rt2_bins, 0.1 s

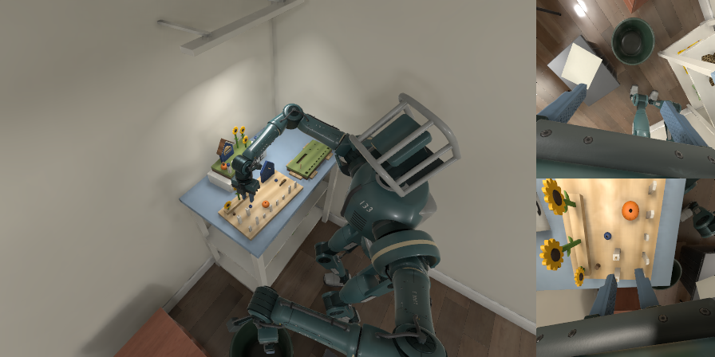R 519 -173 174, 0 0 -100, -86 52 0, 28. L 459 341 239, 0 0 -100, 0 -100 0, 110. Base. Camera 427 508 1060, 0 -66 -75, -100 7 -6

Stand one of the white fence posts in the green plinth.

0 130 125 122 128 128 116 190 128 128 128 128 128 128 0 128 128 128
